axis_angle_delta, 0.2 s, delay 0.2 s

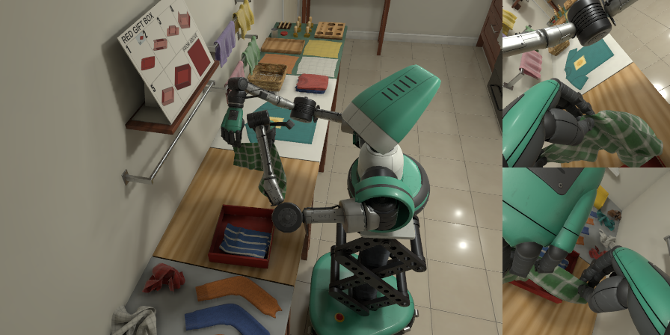R 556 -50 375, 0 -2 -100, 6 100 -2, 0, tips 17 47 122, 21 59 126, 5 54 124, -12 51 122, -28 52 109. L 433 -49 378, 0 -1 -100, 2 100 -1, 0, tips 16 -46 122, 22 -57 126, 3 -52 124, -12 -50 122, -27 -51 109. Base. Camera 246 1049 1303, 17 -71 -68, -98 -18 -6

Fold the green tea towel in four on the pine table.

right position: 0.0 -0.1 0.0; rotation: 0.98 -0.15 -0.15 0.1; thumb: 0.5 3.3 -2.1; index: -0.2 -2.6 -1.2; middle: 0.0 -0.9 -0.4; ring: 0.0 0.0 0.0; little: 0.0 0.0 0.0
left position: 0.0 -0.1 0.0; rotation: 0.98 -0.13 -0.12 0.1; thumb: 0.5 -3.4 -2.2; index: -0.3 2.5 -1.2; middle: 0.1 0.9 -0.5; ring: 0.0 -0.1 0.0; little: 0.0 -0.1 0.0
base: -2.5 -8.2 -2.2
